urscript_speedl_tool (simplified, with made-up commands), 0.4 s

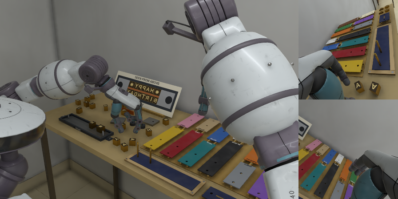R 177 275 670, 0 100 0, 64 0 77, 119, tips 21 -14 152, 30 130 154, 6 130 155. L -73 505 941, 2 100 0, -100 2 4, 18, tips 21 -31 153, 23 -85 155, 9 -54 93. Base. Camera 562, 0 38 92, 100 -1 0

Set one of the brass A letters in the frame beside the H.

right: speedl(in_tool([0.000, 0.000, 0.000, 0.00, 0.00, 0.00]), a=5)
right: rq_move(0)
right: set_thumb([0.000, 0.000, 0.000])
right: set_index([0.000, 0.000, 0.000])
right: set_middle([0.000, 0.000, 0.000])
left: speedl(in_tool([0.005, -0.006, 0.003, 0.00, 0.00, -0.01]), a=5)
left: rq_move(217)
left: set_thumb([0.000, 0.000, 0.000])
left: set_index([0.000, 0.000, 0.000])
left: set_middle([0.000, 0.000, 0.000])
set_base([0.000, 0.000, 0.000])
